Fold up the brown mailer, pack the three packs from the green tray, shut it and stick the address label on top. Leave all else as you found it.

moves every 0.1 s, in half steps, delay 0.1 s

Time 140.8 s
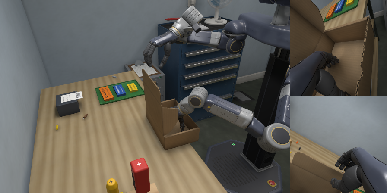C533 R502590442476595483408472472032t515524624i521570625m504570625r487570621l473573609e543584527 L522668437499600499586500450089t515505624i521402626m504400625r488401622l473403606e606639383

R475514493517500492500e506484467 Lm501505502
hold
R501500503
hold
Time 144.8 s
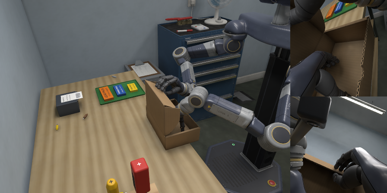C533 R511625446422508438492400497017t515533623i522565625m504566626r487567623l473565609e550629554 L522668438499600499586500449088t515505624i521402626m504403625r488401622l473402606e606639383

R528482510505502483500t500494501i500502500m500501498r501501496l500506500e502486521 Lm500503502
R544466515507500479500t500494500i500503500m500504498r501503496l500506500e503480523
R552454516508500477500t500495500i500504500m500505499r500505498l500505500e502478521
R554440517508500477500t500495500i500504500m500505500r500505500l500504500e498474514 Lm500503501
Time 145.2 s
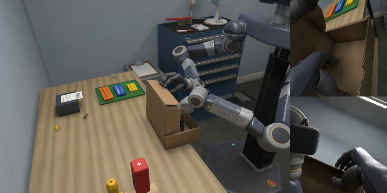C533 R518620449423521439479403493029t515525624i521569625m504570623r488570619l473572609e550625559 L522668438499600499586500449088t515505624i521402626m504403626r488401622l473402606e606639383

R550436515506500481500m500503501r499502502e493468506 Lm500502501
R531460509503500488500m500501502r500500503
R510486502
Rm500499501
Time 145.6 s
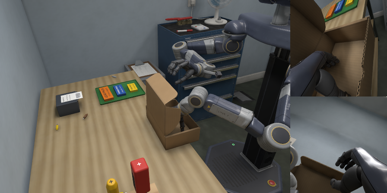C533 R527610452427532440467406490037t515521624i521572625m504574625r488573621l473575609e549621560 L522668437499600499586500449088t515505624i521402626m504402625r488401622l473402606e606639383

Lm500502502
R500502500501500498500t500495500i500505500m500504500r500504500l500505500 L507516499497498492500
R505502513509504489500t500487500i500513500m500512500r500513500l500513500 L509510504499484497500
R509500528519508478500t500481500i500519500m500518500r500519500l500518498 L512502512500470500500
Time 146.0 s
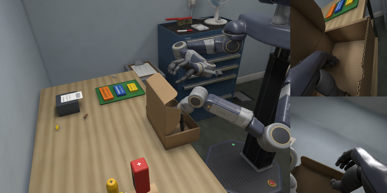C533 R527610452427534441466407489041t515519624i521574625m504575625r488575622l473577609e549620561 L522668438499600499587500451088t515505624i521402626m504402625r488401622l473402606e607640383

R511502535521508472500e499460517 L511496514500464504500m500502501
R511504535521508472500e498454519 L506490511499462506500
R510504537521508472500 L501486507500462509500m500500499
R506506540522508470500m500501500 L498486505502464510500m500498499
